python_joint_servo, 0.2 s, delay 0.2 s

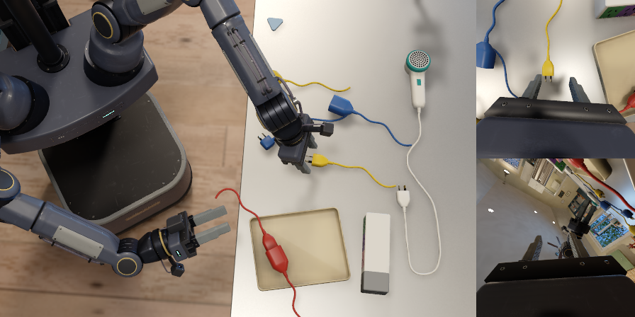R joints -1 75 25 58 75 53 7, 645 171 145, 17 97 16, -74 23 -64, 55. L joints 19 35 8 76 -45 52 51, 591 429 66, 25 26 -93, 70 -71 -1, 56. Torso joints 470. Camera 997 73 1401, -34 15 -93, 49 87 -4
right.servo_j([-0.025, 1.307, 0.443, 1.017, 1.311, 0.929, 0.128])
right.gripper.move(0.055)
left.servo_j([0.329, 0.616, 0.134, 1.323, -0.782, 0.911, 0.892])
left.gripper.move(0.056)
torso.move(0.470)

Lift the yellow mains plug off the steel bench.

left.servo_j([0.339, 0.591, 0.101, 1.361, -0.793, 0.875, 0.958])
